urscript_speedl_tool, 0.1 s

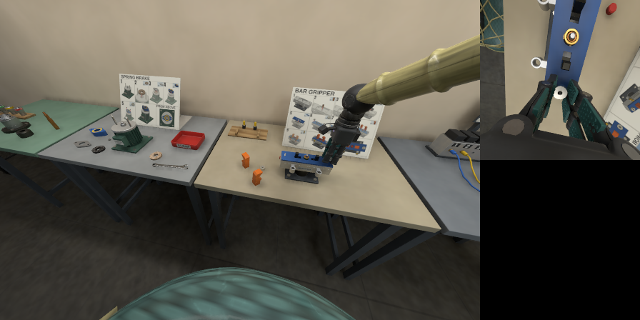R 358 417 481, 0 100 0, 32 0 95, 21. Base. Camera 531, 0 67 74, 100 0 0

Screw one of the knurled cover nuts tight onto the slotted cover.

speedl(in_tool([0.000, 0.000, 0.000, 0.00, 0.00, 0.00]), a=5)
rq_move(174)
set_base([0.000, 0.000, 0.00])
